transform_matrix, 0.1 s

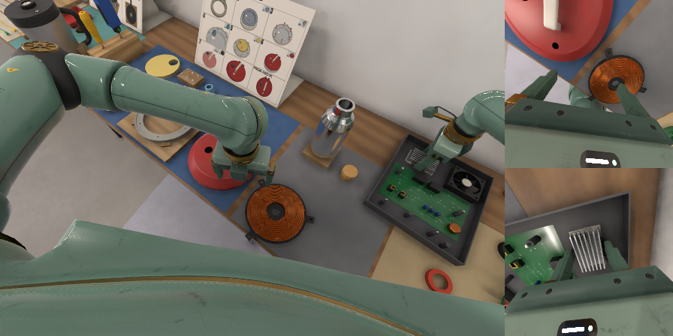R 540 -438 28, 0 -1 -100, 87 -49 0, 56. L 341 75 108, 0 0 -100, 0 -100 0, 110. Base. Camera 119 12 586, 46 9 -88, 18 -98 0
right matrix: 0.494 0.870 0.000 0.540 0.870 -0.494 -0.006 -0.438 -0.005 0.003 -1.000 0.028; gripper: 0.056
left matrix: 1.000 0.000 -0.001 0.341 0.000 -1.000 0.000 0.075 -0.001 0.000 -1.000 0.108; gripper: 0.110
base: 0.000 0.000 0.000

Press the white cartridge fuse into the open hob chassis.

right matrix: 0.486 0.874 0.000 0.540 0.874 -0.486 -0.006 -0.439 -0.005 0.003 -1.000 0.055
left matrix: 1.000 0.000 0.000 0.341 0.000 -1.000 0.000 0.075 0.000 0.000 -1.000 0.108
